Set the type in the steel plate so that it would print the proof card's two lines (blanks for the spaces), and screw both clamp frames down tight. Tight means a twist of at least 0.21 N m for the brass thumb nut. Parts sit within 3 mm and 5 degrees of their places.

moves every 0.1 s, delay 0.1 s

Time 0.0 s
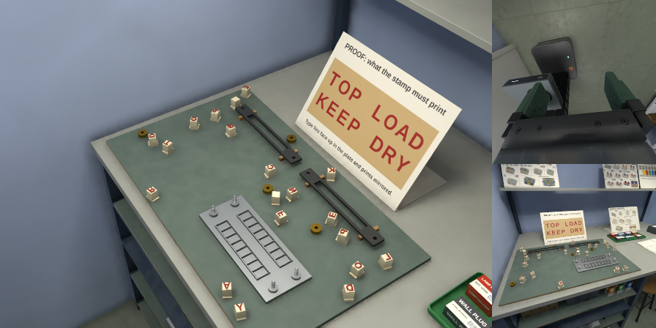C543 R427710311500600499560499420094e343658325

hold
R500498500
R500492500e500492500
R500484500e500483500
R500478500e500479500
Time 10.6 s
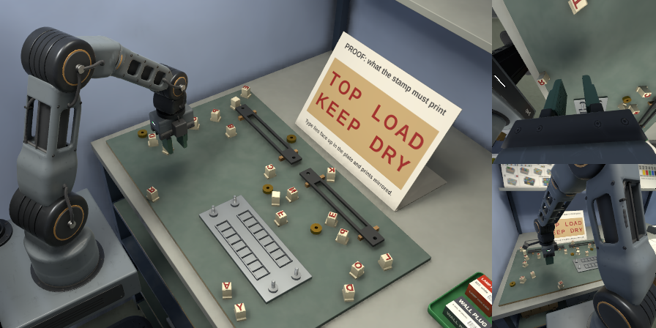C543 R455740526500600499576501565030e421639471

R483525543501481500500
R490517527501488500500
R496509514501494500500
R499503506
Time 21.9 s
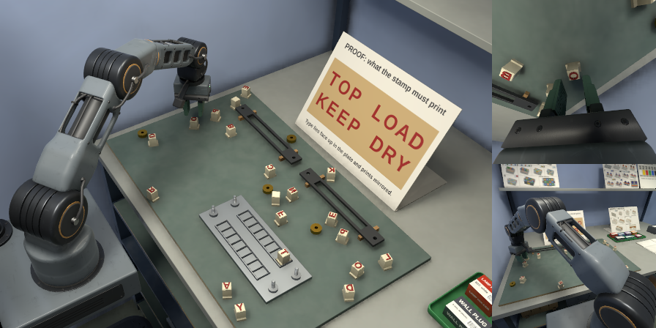C543 R466752573499600500401500511030e432669502

R500514502
R500513501501500499500
R500511500
R500508500500500500500
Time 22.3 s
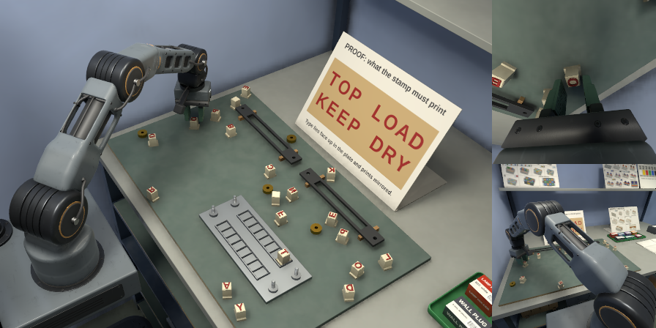C543 R466757573500600500401500511030e433671503

R501506500
hold
hold
R500499500500500500470
R500500500
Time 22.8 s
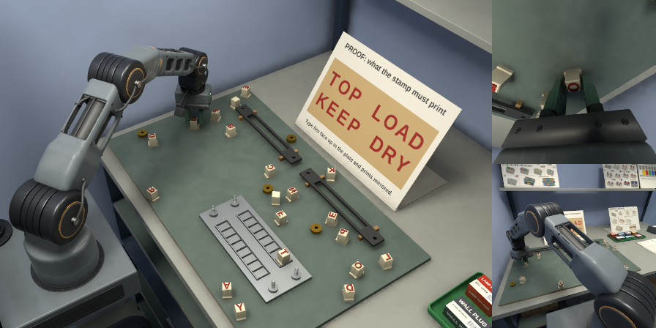C543 R466759573500600500401500511030e433673503

hold
hold
hold
hold
hold
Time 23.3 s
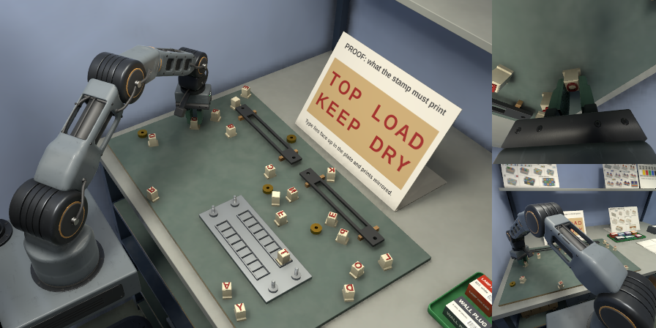C543 R466759573500600500401500511019e433673504

hold
R500495499
R501488497
R505477489500498500500
R510470478500496500500
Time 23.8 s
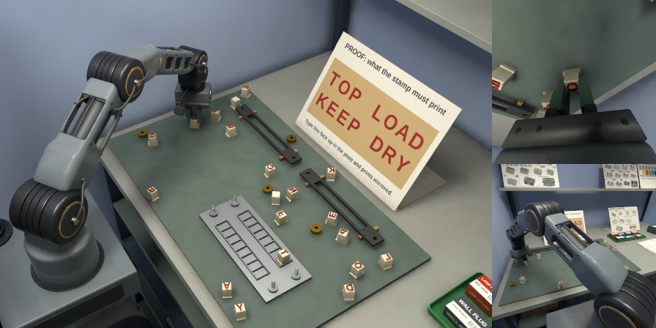C543 R466755572500600500401500510019e433668501

R516475463500494500500
R522485451500493500500
R525494445500491500500
R527498442500490500500
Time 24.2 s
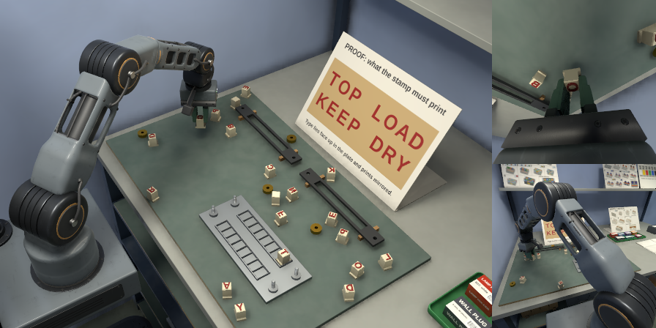C543 R474746555500600501400500501019e435655488

R527500441499491500500
R527501441499491500500
R526501442499490500500
R526500442500490499500
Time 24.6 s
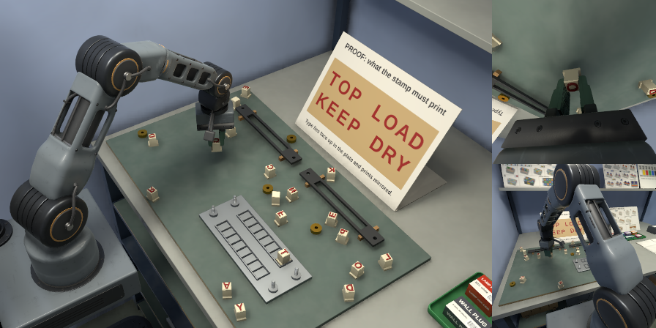C543 R486746528500600500401500486019e438647475

R527500442500490499500
R527500442499491500500
R527500442499491500500
R527500442500490500500
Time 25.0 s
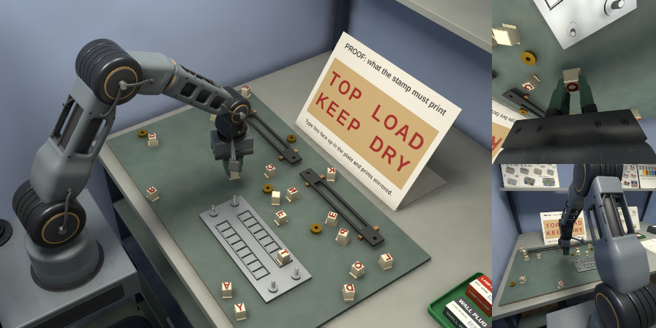C543 R497746503500600500404500471019e441644463

R528500442500490499500
R528500442499491499500
R527500443499491500500
R527500444499490500500
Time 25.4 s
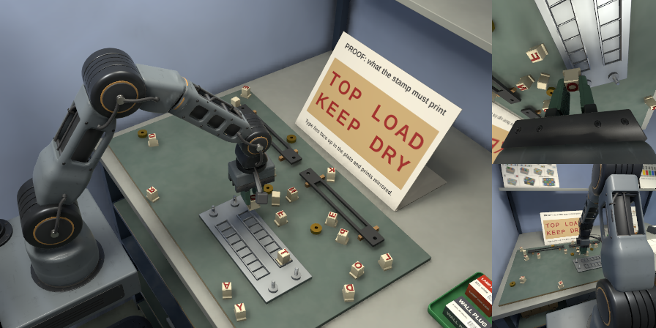C543 R509746476500600500409500458019e446643453

R525500450500491499500
R520501458500493499500
R513500473499496500500
R507500487499498500500
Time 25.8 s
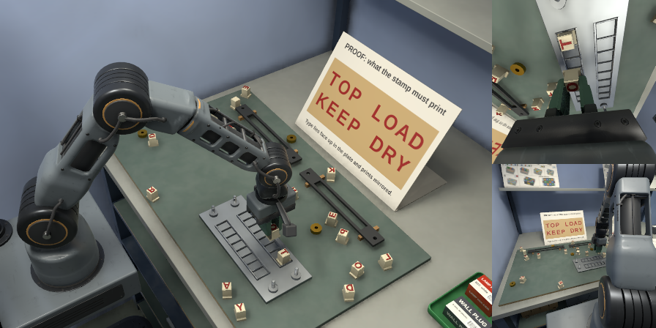C543 R518746456500600501415500447019e450645446

R503500496
hold
hold
hold
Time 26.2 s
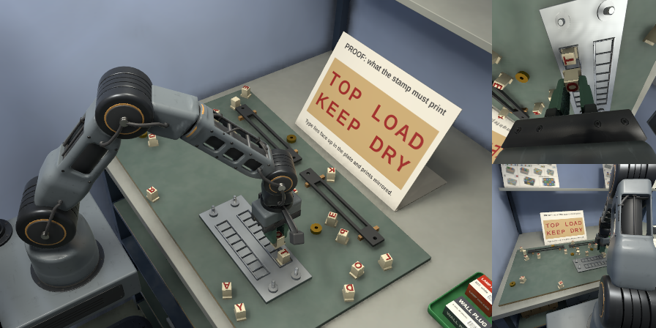C543 R519746454500600500416500446019e450646446

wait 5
R500502500
R500506501
R500512501499500500500
R501516500
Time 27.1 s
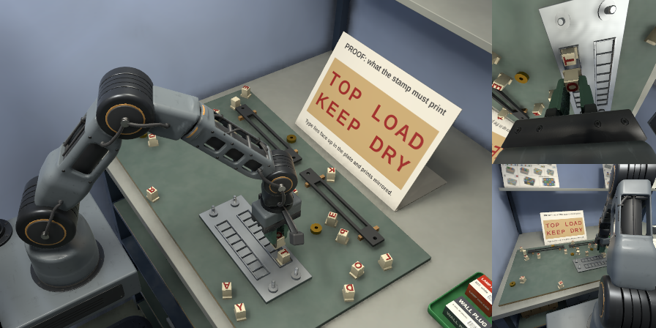C543 R519748454500600500416500446019e452647446

R500516500
R500514500
R500510500
R500507500
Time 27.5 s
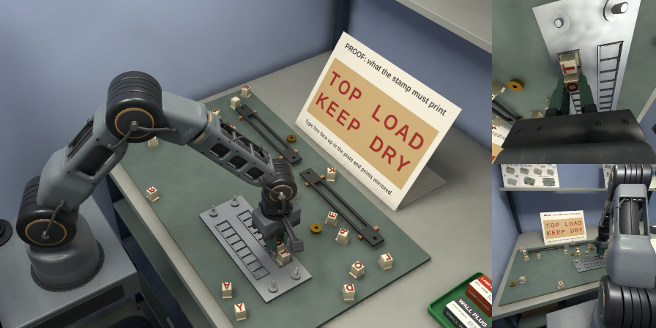C543 R519755454500600499416499446019e455649447

R500505500
R500505499
hold
hold
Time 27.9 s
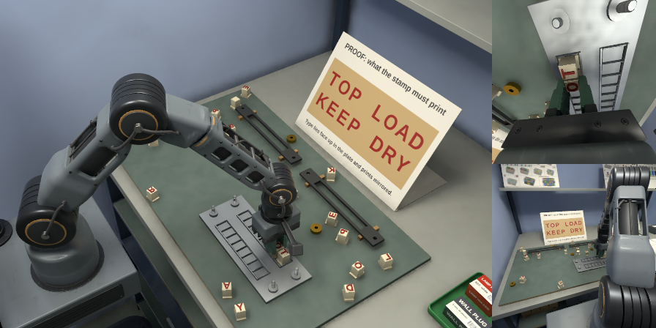C543 R519756454500600499416500446019e455650447

R500502500500500500511
hold
hold
hold
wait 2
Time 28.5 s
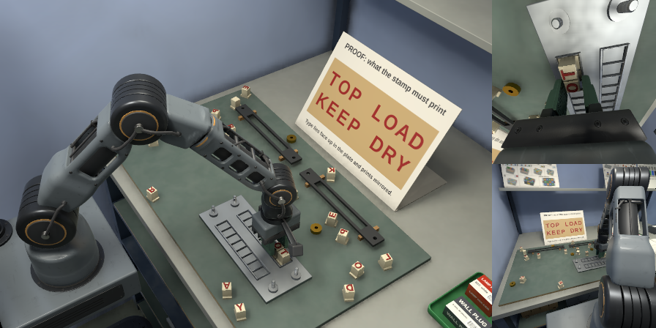C543 R519757454500600499416500446030e456650447

R500497500
R500494500
R501489500500499500500
R503483500500496500500
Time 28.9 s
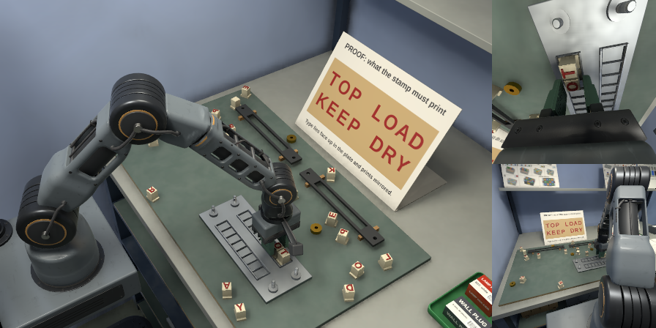C543 R519755454500600499416500446030e454649447

R508484501500488500500
R515491503500476500500
R523498504500465500500
R529500505500457500500
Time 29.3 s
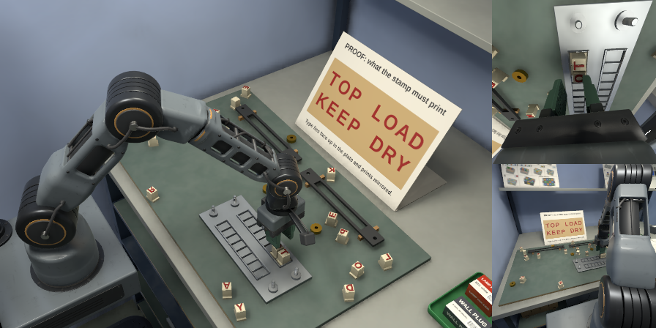C543 R524750455500600499433500425030e456650447

R531500505500453500500
R531500505500451500500
R531500505500451500500
R532500505501451500500
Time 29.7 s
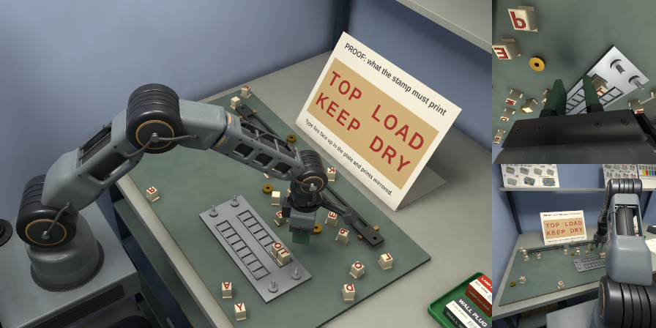C543 R538750457500600499499499400030e465660448

R532500505501451499500
R531500505500452499500
R529500505500455499500
R526500505500460499500
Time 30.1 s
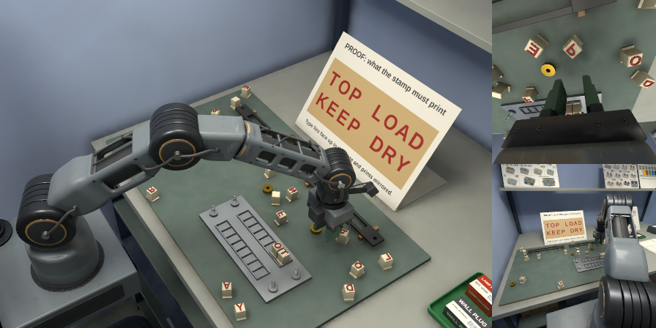C543 R552750459499600500567500425030e473673449

R519500503500470499500
R510500502500483499500
R505500501500493500500
R502499500500498500500
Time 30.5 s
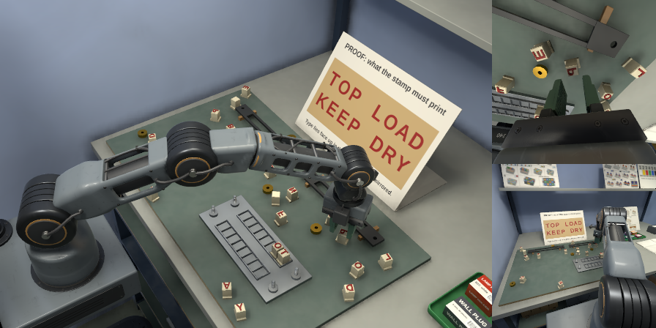C543 R558750460500600500590500456030e476680450

hold
hold
hold
R500502500
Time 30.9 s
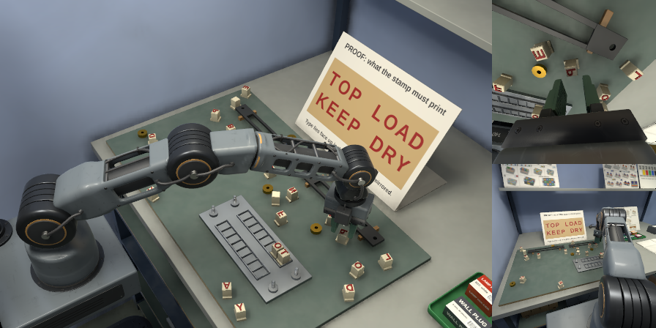C543 R559750460500600500590500456030e476680450

R500503501
R499508501
R499512501
R500515501501499500500
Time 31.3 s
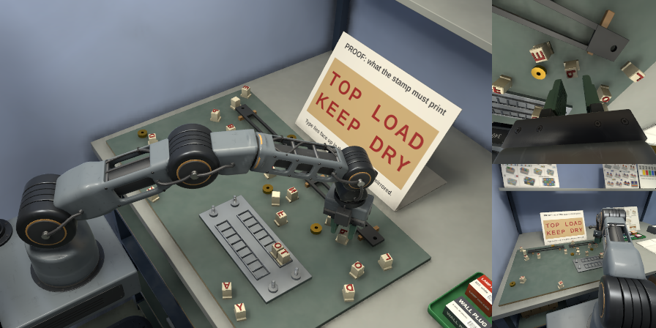C543 R558752461500600500590500456030e477681450

R500516501
R500513500
R500508500
R500503500
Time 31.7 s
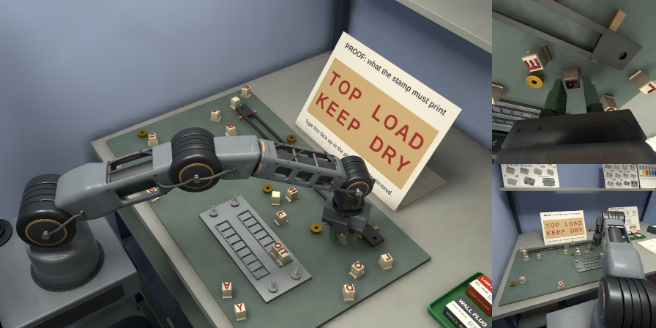C543 R558758461500600501590501457030e478684450

hold
hold
R500500500500500500470
hold
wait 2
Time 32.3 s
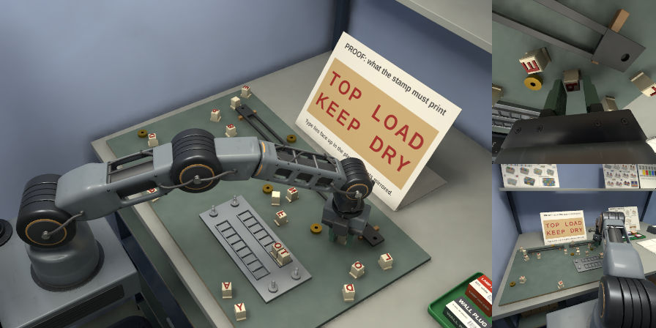C543 R558759461500600501590500457030e478684450

hold
hold
hold
hold
R500495500
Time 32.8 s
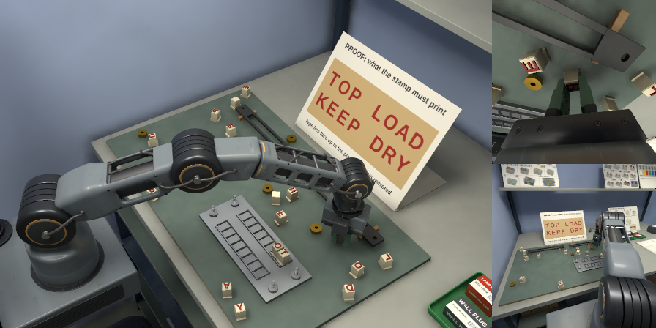C543 R558759461500600501590500457019e478684450

R499489500500502500500
R494478499500508500500
R489471499499516500500
R481475499499527500500
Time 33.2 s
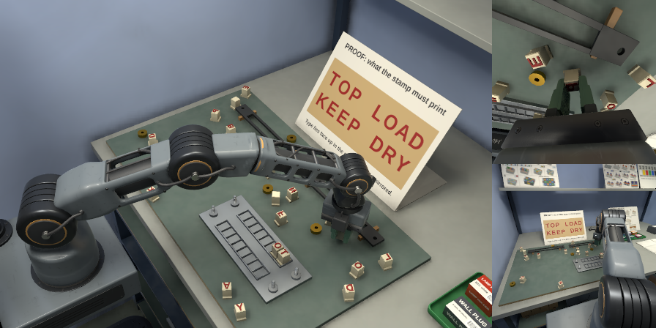C543 R557752461500600500586500449019e475676450

R474485499500537501500
R470493498501542501500
R469497498500544501500
R469500498500545501500
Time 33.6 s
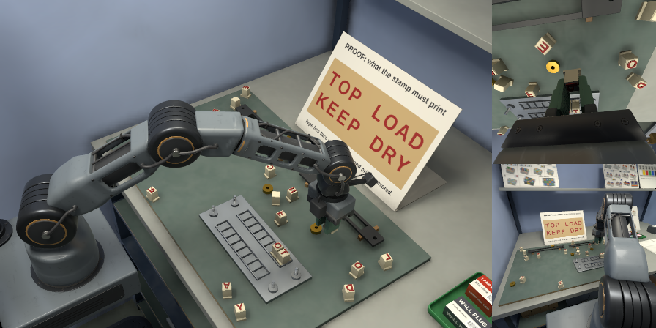C543 R545746460500600500545500411019e466662449

R469500498500546501500
R469500498500546501500
R469500498500546500500
R469500498500545500500
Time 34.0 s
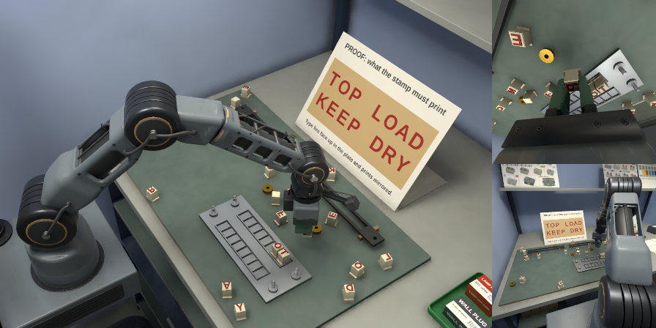C543 R532746459500600500477500403019e457652448

R470500498500544501500
R474500499500539501500
R479500499500531500500
R486500499500520500500
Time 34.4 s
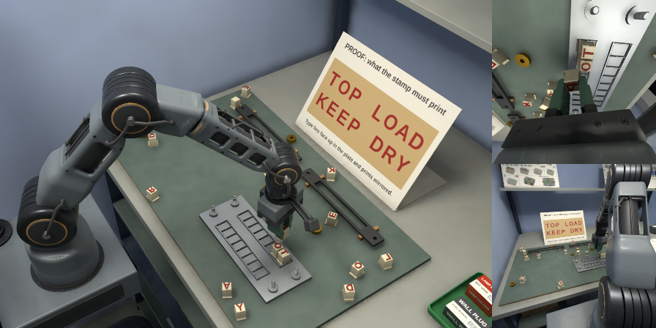C543 R519746459501600500424500435019e450645448

R493500500500510500500
R498500500500504501500
hold
hold
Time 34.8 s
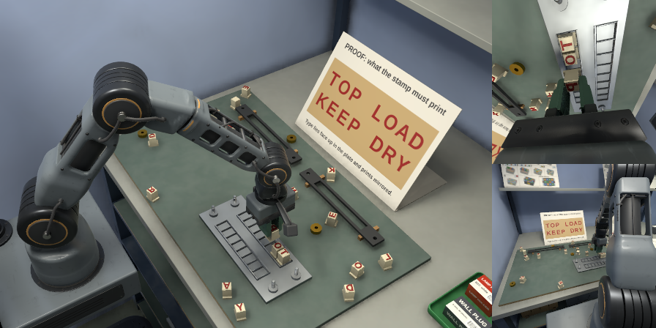C543 R516746459500600500416500446019e449645448

hold
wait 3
R500502500
R500505500
R500511500499500500500
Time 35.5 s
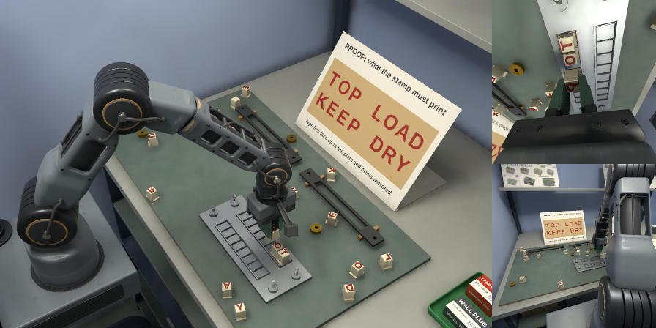C543 R516747459500600500416500446019e449645448

R500516500
R500517500
R500514500
R500510500
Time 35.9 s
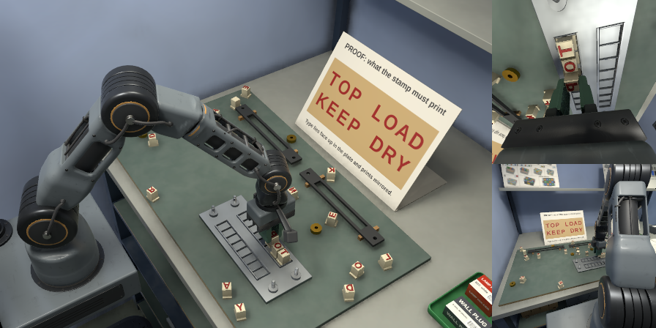C543 R516753459500600499416499446019e453648449

R500507500
R500505500
R500505500
hold
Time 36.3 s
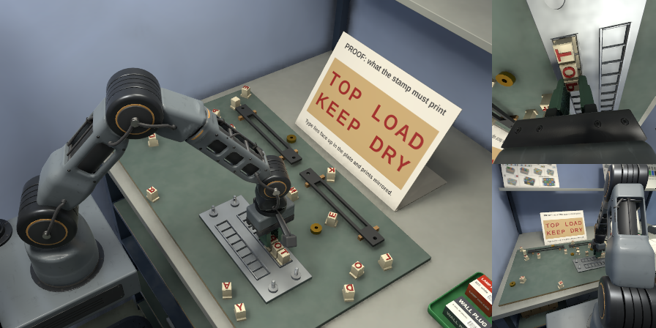C543 R516756459500600499416499446019e454649449

hold
R500502499500500500511
hold
hold
hold
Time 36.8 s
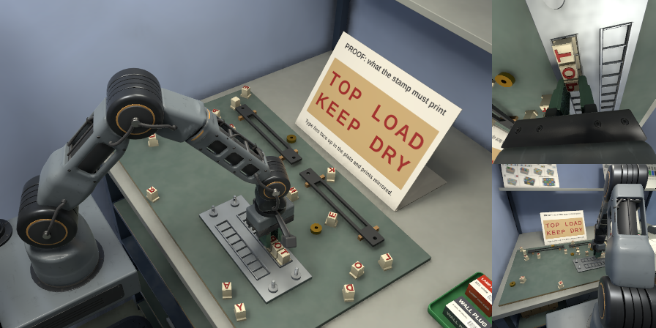C543 R516756459500600499416500446025e454649449

hold
hold
R500497500
R500494501
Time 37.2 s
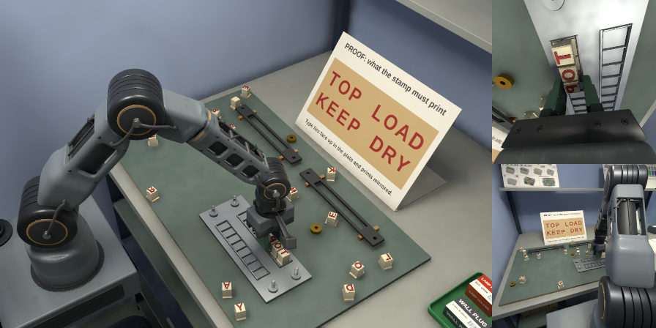C543 R516756459500600499416500446030e454649449

R500489502500499500500
R501483504500497500500
R501483514500489500500
R501490529500479500500
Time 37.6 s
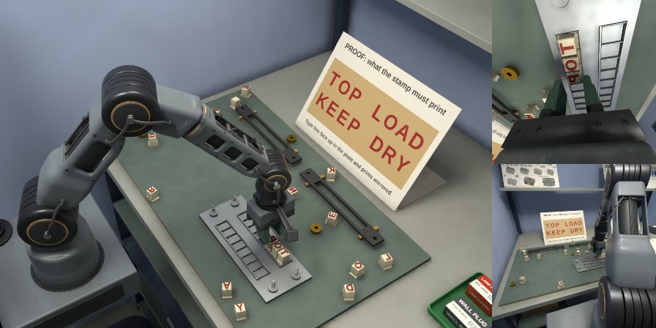C543 R517750462501600499420500440030e451646450

R503496544500469500500
R504499554501460501500
R503500555501459501500
R503500550501464500500
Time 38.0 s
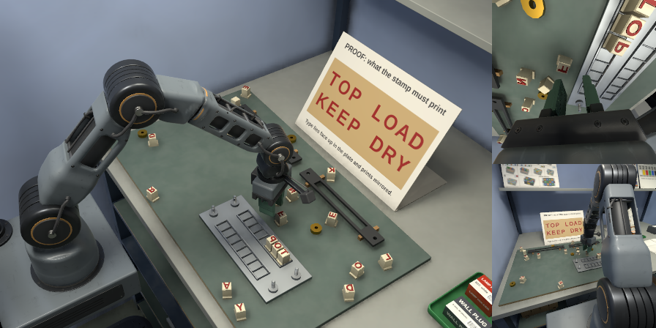C543 R518749484500600499464499407030e453650459

R502500537501473499500
R501500520501485500500
R501500508500493500500
hold
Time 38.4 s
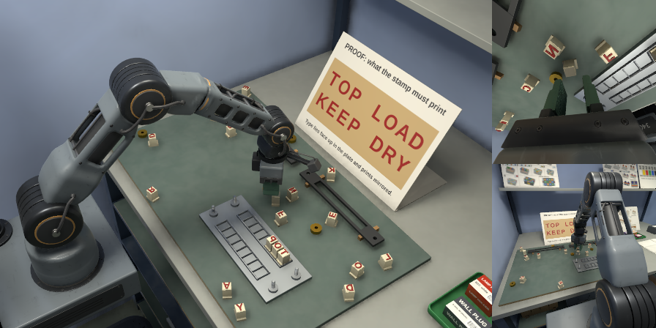C543 R519749494500600500491500400030e454653464

hold
hold
hold
R500501500
R500503501
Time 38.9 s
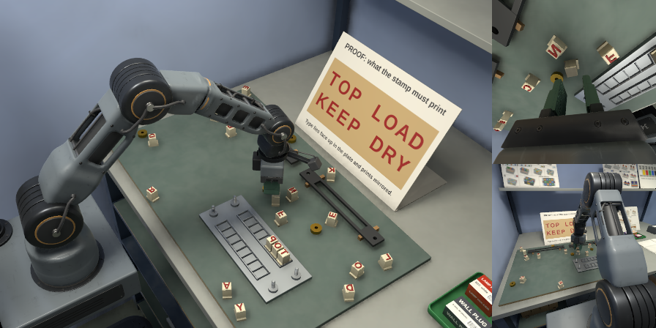C543 R519749495500600500491500400030e454653464

R500508501
R501513501
R500517501
R500517500
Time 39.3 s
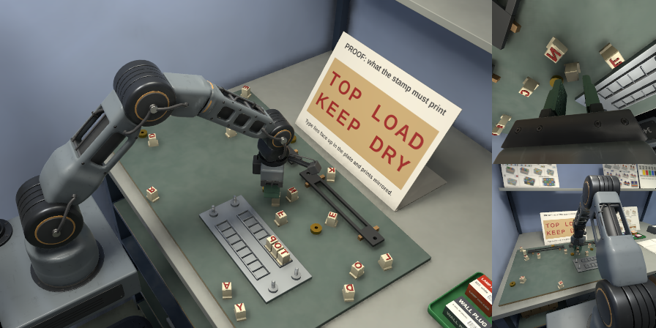C543 R519754495500600500491500400030e456655465

R500513500
R500508500
hold
R500501500
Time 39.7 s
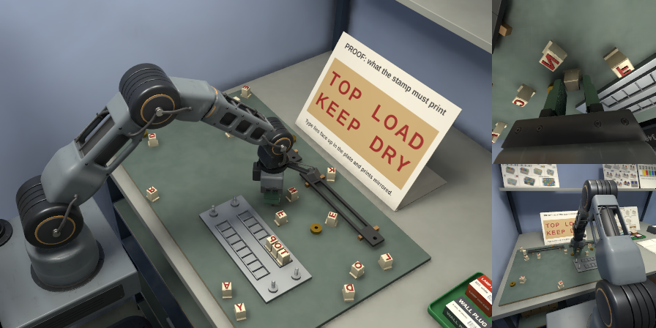C543 R519758495500600500491500400030e457657466

R500500500501500500470
hold
R500500499
hold
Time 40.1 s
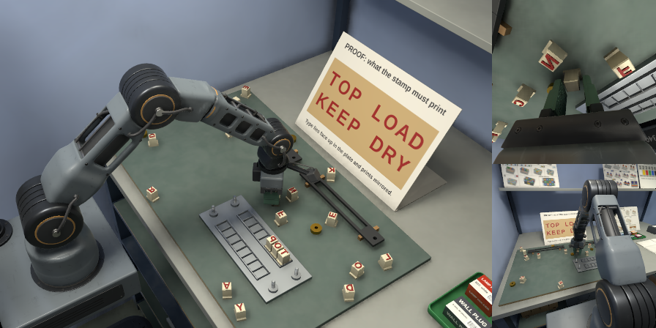C543 R519759495500600501491501400030e457657466

hold
hold
hold
hold
R500494500
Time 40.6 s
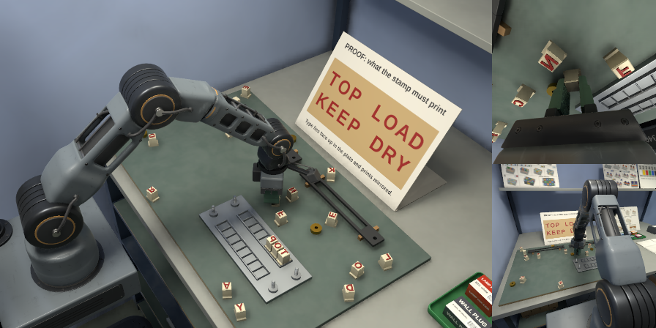C543 R519759495500600501491501400019e457657466

R500486497500502500500
R498475486500511500500
R495469474500522500500
R492476459500534501500
